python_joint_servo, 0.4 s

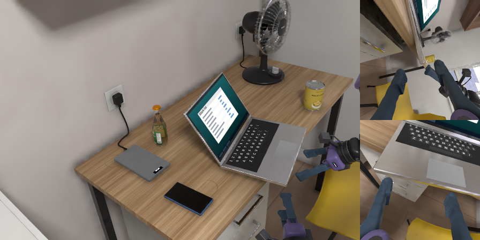R joints 70 112 -97 133 -122 16 23, 382 -433 22, 75 21 -62, 28 -96 0, 100. L joints 56 -7 -109 96 -40 -62 9, 350 -259 6, 65 -76 0, 0 0 100, 55. Torso joints 13. Camera 80 354 743, 61 -56 -56, -71 -69 -8
right.servo_j([1.227, 1.959, -1.698, 2.318, -2.132, 0.280, 0.403])
right.gripper.move(0.100)
left.servo_j([0.972, -0.126, -1.899, 1.672, -0.703, -1.081, 0.161])
left.gripper.move(0.055)
torso.move(0.013)

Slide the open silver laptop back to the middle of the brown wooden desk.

right.servo_j([1.243, 1.932, -1.698, 2.306, -2.142, 0.299, 0.423])
